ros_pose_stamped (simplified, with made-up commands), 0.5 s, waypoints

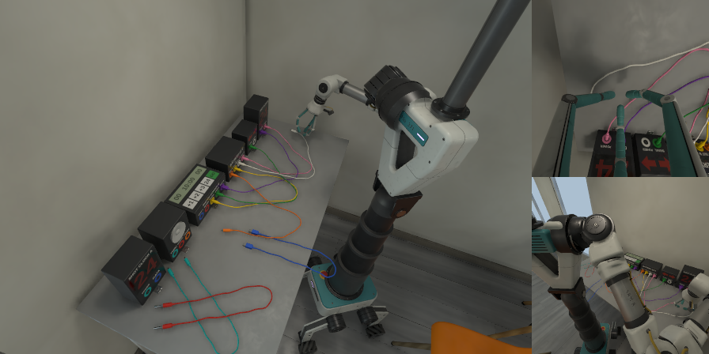R 77 -655 82, 23 -10 -97, 81 57 13, 24, tips 0 -18 199, 16 9 200, -16 10 200. Base. Camera 576 498 1029, -18 -66 -73, -98 22 4
pose: {position: {x: 0.0767, y: -0.6552, z: 0.0816}, orientation: {x: 0.462, y: 0.878, z: 0.008, w: 0.128}}
gripper: {position: 0.0244}
thumb: {thumb_x: 0.0000, thumb_y: -0.0183, thumb_z: 0.1994}
index: {index_x: 0.0163, index_y: 0.0093, index_z: 0.1995}
middle: {middle_x: -0.0160, middle_y: 0.0096, middle_z: 0.1998}
base: {forward: 0.0000, left: 0.0000, turn_left: 0.000}

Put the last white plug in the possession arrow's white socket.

pose: {position: {x: 0.0894, y: -0.7456, z: 0.0693}, orientation: {x: 0.291, y: 0.948, z: 0.031, w: 0.126}}
gripper: {position: 0.0241}
thumb: {thumb_x: 0.0000, thumb_y: -0.0181, thumb_z: 0.1993}
index: {index_x: 0.0171, index_y: 0.0092, index_z: 0.1994}
middle: {middle_x: -0.0158, middle_y: 0.0097, middle_z: 0.1999}
base: {forward: 0.0000, left: 0.0001, turn_left: 0.000}
